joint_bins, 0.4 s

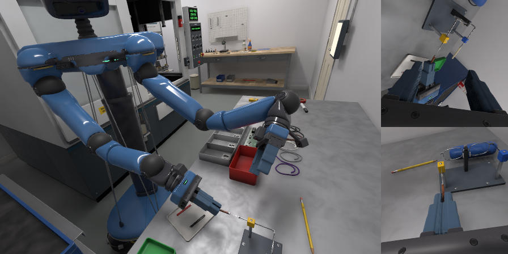R joints -44 47 52 12 -34 166, 646 368 75, 57 72 -41, 78 -62 0, 3. L joints 45 53 64 59 -110 -133, 627 504 167, 51 -63 -58, 68 -12 72, 70. Torso joints 554. Camera 955 287 516, -87 11 -48, 18 98 -11

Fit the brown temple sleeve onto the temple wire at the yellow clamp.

127 147 90 134 146 120 1 128 128 127 128 128 127 191 128
